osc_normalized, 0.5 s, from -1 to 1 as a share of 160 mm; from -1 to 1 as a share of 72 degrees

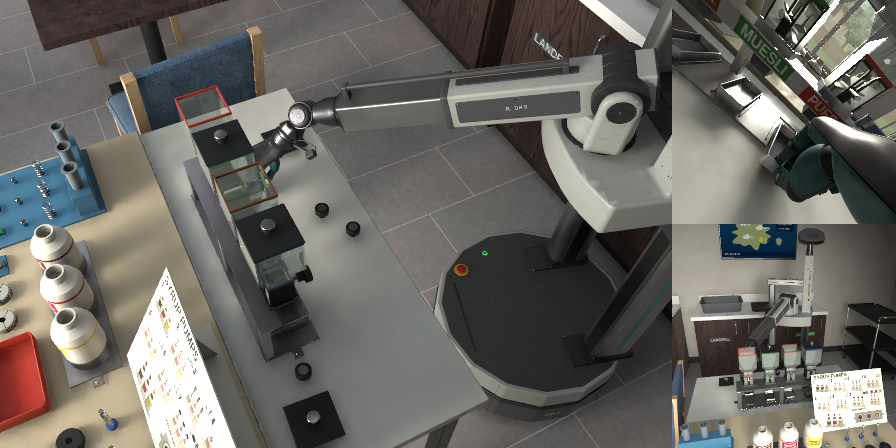R 810 -205 42, 14 -2 -99, 95 29 12, 0, tips 15 41 121, 23 54 121, 6 54 122, -8 28 66, -17 31 57. Base. Camera 777 912 1322, -9 -59 -80, -99 15 -1

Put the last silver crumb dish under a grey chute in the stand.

[-0.090, -0.028, 0.015, 0.000, 0.000, 0.000, 1.00, 0.000, 0.000, 0.000, 0.000, 0.000, 0.000, 0.000, 0.000, 0.000, 0.001, 0.007, -0.011, 0.000, 0.000, 0.000, 0.000, 0.000, 0.000]
